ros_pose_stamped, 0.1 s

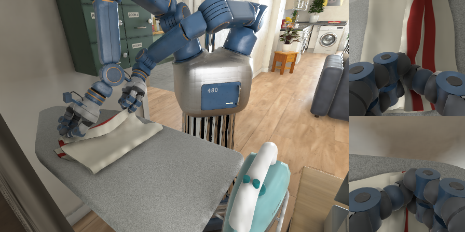R 424 -573 955, 40 -63 -66, -74 -65 18, 0, tips 0 -6 111, 16 6 113, -17 10 115. L 291 -412 968, 67 -41 -62, -68 -68 -27, 0, tips 0 8 111, 16 -6 113, -16 -11 115. Camera 958 -319 1254, -88 11 -46, 15 99 -4
right_pose: {position: {x: 0.4244, y: -0.5729, z: 0.9553}, orientation: {x: 0.845, y: -0.341, z: 0.334, w: 0.240}}
right_gripper: {position: 0.0000}
right_thumb: {thumb_x: 0.0000, thumb_y: -0.0058, thumb_z: 0.1113}
right_index: {index_x: 0.0156, index_y: 0.0060, index_z: 0.1133}
right_middle: {middle_x: -0.0170, middle_y: 0.0103, middle_z: 0.1155}
left_pose: {position: {x: 0.2912, y: -0.4116, z: 0.9684}, orientation: {x: 0.808, y: -0.395, z: 0.434, w: 0.043}}
left_gripper: {position: 0.0000}
left_thumb: {thumb_x: 0.0000, thumb_y: 0.0078, thumb_z: 0.1109}
left_index: {index_x: 0.0155, index_y: -0.0059, index_z: 0.1125}
left_middle: {middle_x: -0.0158, middle_y: -0.0105, middle_z: 0.1150}

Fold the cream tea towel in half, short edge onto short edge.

right_pose: {position: {x: 0.4269, y: -0.5641, z: 0.9670}, orientation: {x: 0.845, y: -0.341, z: 0.334, w: 0.240}}
right_thumb: {thumb_x: 0.0000, thumb_y: -0.0013, thumb_z: 0.1081}
right_index: {index_x: 0.0156, index_y: 0.0038, index_z: 0.1119}
right_middle: {middle_x: -0.0157, middle_y: 0.0035, middle_z: 0.1113}
left_pose: {position: {x: 0.3004, y: -0.3935, z: 0.9803}, orientation: {x: 0.809, y: -0.395, z: 0.433, w: 0.042}}
left_thumb: {thumb_x: 0.0000, thumb_y: 0.0038, thumb_z: 0.1080}
left_index: {index_x: 0.0154, index_y: -0.0052, index_z: 0.1124}
left_middle: {middle_x: -0.0152, middle_y: -0.0040, middle_z: 0.1112}
